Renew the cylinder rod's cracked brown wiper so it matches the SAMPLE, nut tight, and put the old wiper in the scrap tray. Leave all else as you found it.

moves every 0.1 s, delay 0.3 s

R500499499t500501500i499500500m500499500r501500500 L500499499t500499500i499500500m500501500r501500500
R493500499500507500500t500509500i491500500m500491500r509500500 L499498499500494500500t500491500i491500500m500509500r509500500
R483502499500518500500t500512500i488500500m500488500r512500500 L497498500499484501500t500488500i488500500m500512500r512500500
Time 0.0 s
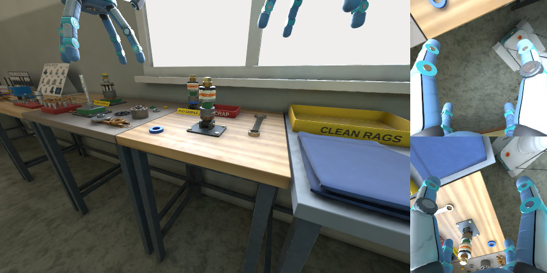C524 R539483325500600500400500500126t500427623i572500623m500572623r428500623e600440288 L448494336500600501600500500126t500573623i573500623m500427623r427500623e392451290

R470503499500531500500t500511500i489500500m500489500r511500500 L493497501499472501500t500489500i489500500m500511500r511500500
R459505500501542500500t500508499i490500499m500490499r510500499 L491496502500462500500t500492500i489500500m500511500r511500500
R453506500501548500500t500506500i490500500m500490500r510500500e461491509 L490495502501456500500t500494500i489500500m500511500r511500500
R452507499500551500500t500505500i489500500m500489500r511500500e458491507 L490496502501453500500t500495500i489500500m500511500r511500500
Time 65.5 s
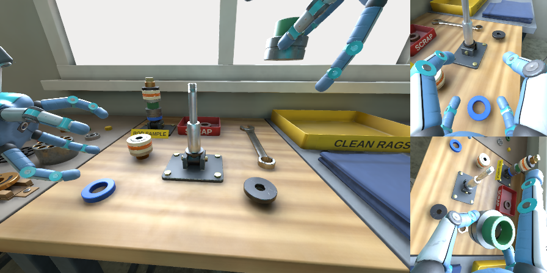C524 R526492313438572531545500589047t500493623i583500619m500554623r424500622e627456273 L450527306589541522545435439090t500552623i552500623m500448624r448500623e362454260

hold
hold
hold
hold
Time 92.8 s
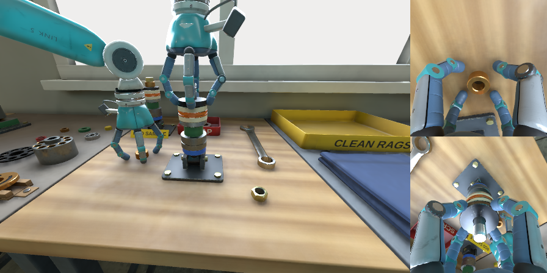C524 R493513327500600500400500503049t500470623i531500622m500533623r469500622e559452299 L456549338500600500453500588057t500536623i535500623m500465623r465500623e402470297

Rt500501500i499500500m500500501r501500500
Rt500499500i501500500m500501500r499500500 Lt500495500i496500500m500505500r505500500
Rt500498500i502500500m500502500r498500500 Lt500495500i496500500m500505500r505500500
Rt500497500i503500500m500503500r497500500 Lt500495500i496500500m500505500r505500500
Rt500492500i507500500m500507500r493500500 Lt500495500i496500500m500505500r505500500
Rt500490500i509500500m500509500r491500500 Lt500495500i496500500m500505500r505500500
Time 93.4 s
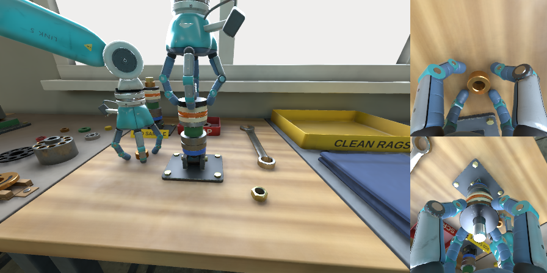C524 R493513327500600500400500503052t500468623i533500623m500534623r467500623e559452299 L456549338500600500453500588048t500531623i532500623m500469623r469500623e402470297

Ri507500500m500506500r493500500 Lt500495500i496500500m500505500r505500500
Rt500496500 Lt500495500i496500500m500505500r505500500
Rt500499500i501500500 Lt500495500i496500500m500505500r505500500
Lt500495500i496500500m500505500r505500500
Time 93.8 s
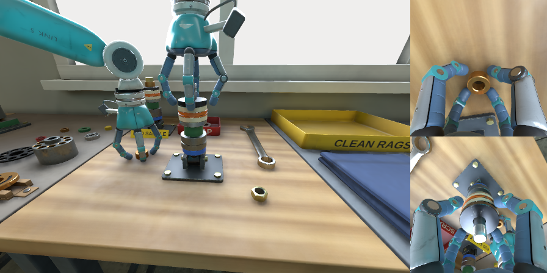C524 R493513327500600500400500503066t500461623i539500623m500540623r461500623e559452299 L456549338500600500453500588037t500525623i528500623m500474623r475500623e402470297

Lt500500499i496500501m500501500r501500500
Li496500500r500500499
Lt500500499i495500500
Lt500494498i493500497m500509497r509500497
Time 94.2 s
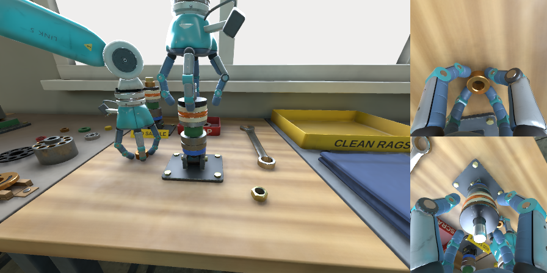C524 R493513327500600500400500503072t500457623i542500623m500543623r458500623e559452299 L456549338500600500453500588029t500521624i523500623m500478624r479500624e402470297

Lt500484493i481500490m500523489r523500489
Lt500480490i474500485m500529483r530500484
Li475500485r528500484
R500492499 L501493499
R500481499 L501482499
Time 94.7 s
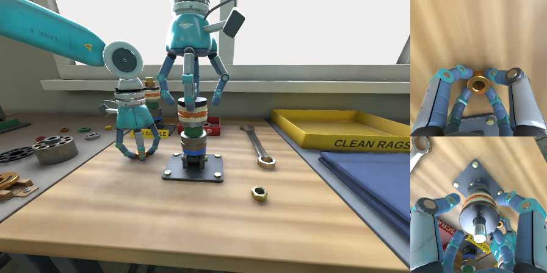C524 R493513327500600500400500503072t500457623i542500623m500543623r458500623e559452299 L456549338500600500453500588027t500520623i520500623m500480624r480500623e402470297

R501470498e499484496 L500468500
R501461498e501479493 L500456500
R508464493e508480494 L500449499t500479488i472500483m500530481r530500481
R518480486 L500447499t500477486i469500480m500533478r533500478e499471495
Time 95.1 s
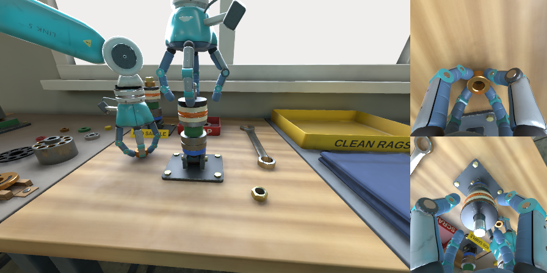C524 R493510327500600500400500503072t500457623i542500623m500543623r458500623e559451299 L456546338500600500453500588026t500519623i519500622m500480623r480500623e401468297

R529496479 L501447499t500475484i467500476m500536474r536500474
R537506473 L502446499
R539513470 L506449497
R539517470 L514452495i467500477
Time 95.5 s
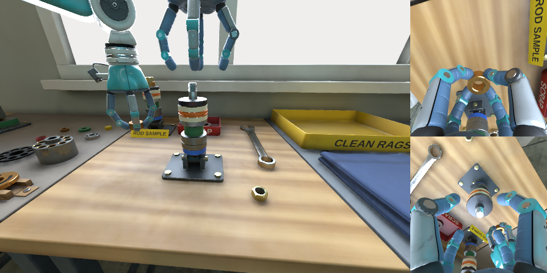C524 R496497324500600500400500503072t500457623i542500623m500543623r458500623e563443297 L456526338500600500453500588025t500519623i519500622m500480623r480500623e400457295

R535523473e537504493 L526460491
R529532477 L537470487
R521539483 L544480484
R513542491 L546488484
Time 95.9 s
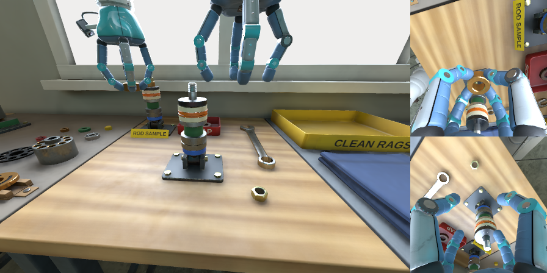C524 R513503312499600500400499503072t500457623i542500623m500543623r458500623e583442295 L459505337500600500453500588025t500519622i519500622m500480623r481500623e402447293

R506545496 L545493484
R502546498e496524508 L543496484
R500541498 L533503487
R499532499 L519511492
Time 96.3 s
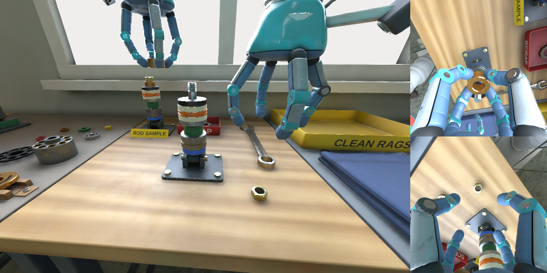C524 R522519305500600500400500503072t500457623i542500623m500543623r458500623e592449295 L477495331500600500453500588025t500519622i519500622m500480623r481500623e414442295

R499521499 L507512497
L502506499
R500500499
hold
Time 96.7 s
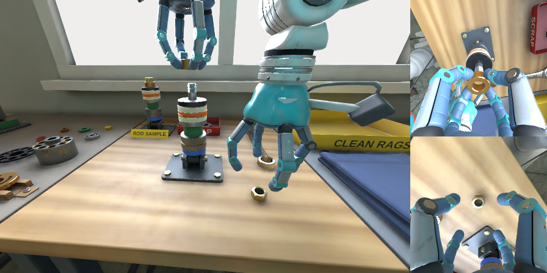C524 R523537304500600499400500503072t500457623i542500623m500543623r458500623e590459298 L491498327500600500453500588025t500519622i519500622m500480623r481500623e425442297

L499498499
R500503499t500505500i495500500m500495500r505500500 L499501500
R501509499 L499507500
R501515499501501500500t500505500i495500500m500495500r505500500 L500512499
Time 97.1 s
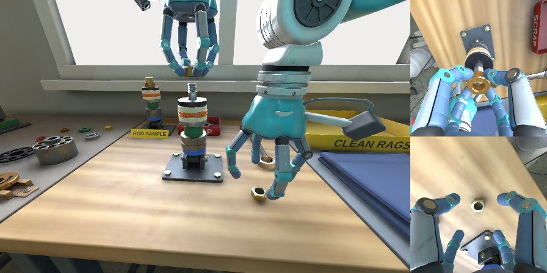C524 R523540304500600500400500503072t500457623i542500623m500543623r458500623e590460298 L492500326500600500453500588025t500519622i519500622m500480623r481500623e426443297

R500518499501503500500t500505500i495500500m500495500r505500500 L500516499
R500516499500503500500t500501500i499500500m500499500r501500500 L500517499m499536474
R500512499t500508498i489500498m500488497r511500498 L500515499m499536474
R500507499t500502500i497500500m500497500r503500500 L500509499m499536474
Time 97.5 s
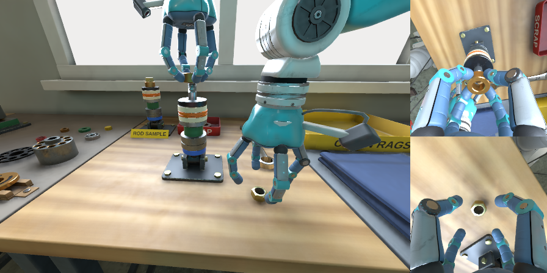C524 R523544304500600500400500504063t500462623i538500623m500539623r462500623e590463299 L492503327500600500453500588025t500519622i519500622m500480623r481500623e425445297

Rt500509498i488500497m500488497r511500497 Lm499536474
Rt500498501i502500501m500502501r498500501 L500499499m499536474
Rm500503501 Lm499536474
Rt500496501 Lm498536474
